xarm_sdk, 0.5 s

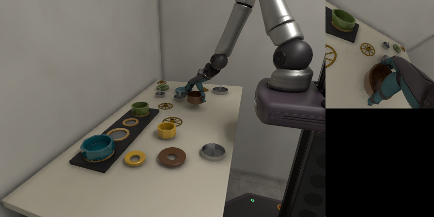R 441 -173 67, 4 -2 -100, 92 -39 4, 96, tips 14 -13 122, 21 104 125, 4 99 125, -13 97 122, -29 106 101. Base. Camera 191 835 490, 36 -83 -42, -93 -38 -5
arm.set_servo_cartesian([440.7, -172.6, 67.2, 177.6, 0.0, 67.2])
arm.set_gripper_position(850)
arm.move_thumb(14.2, -13.1, 122.5)
arm.move_index(21.2, 103.7, 124.9)
arm.move_middle(4.1, 99.2, 125.4)
arm.move_ring(-12.7, 97.3, 122.2)
arm.move_little(-28.6, 105.6, 100.7)
base.move(0.0, 0.0, 0.0)

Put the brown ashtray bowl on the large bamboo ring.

arm.set_servo_cartesian([516.4, -46.9, 76.5, 177.5, -0.1, 78.1])
arm.set_gripper_position(753)
arm.move_thumb(13.4, 13.5, 127.1)
arm.move_index(20.4, 88.0, 128.7)
arm.move_middle(4.6, 88.7, 125.3)
arm.move_ring(-11.9, 91.6, 122.9)
arm.move_little(-28.4, 105.1, 101.2)
base.move(0.0, -0.1, 0.0)
